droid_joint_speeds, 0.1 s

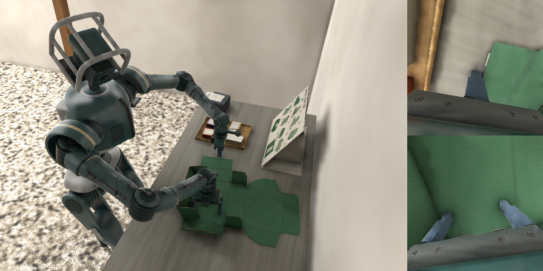R joints 73 19 -99 81 79 -69 -30, 471 -38 16, -1 10 -100, 100 8 0, 100. L joints 58 58 -79 94 71 -74 42, 447 323 12, 1 0 -100, 9 -100 0, 0. Torso joints 423. Base. Camera 678 -942 1136, -19 76 -62, 97 26 2

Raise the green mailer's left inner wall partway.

[0.00, 0.00, 0.00, 0.00, 0.00, 0.00, 0.00, 0.09, 0.01, -0.07, 0.01, 0.03, -0.03, -0.05, 0.09, 1.00, 0.000, 0.000, 0.000, 0.00]
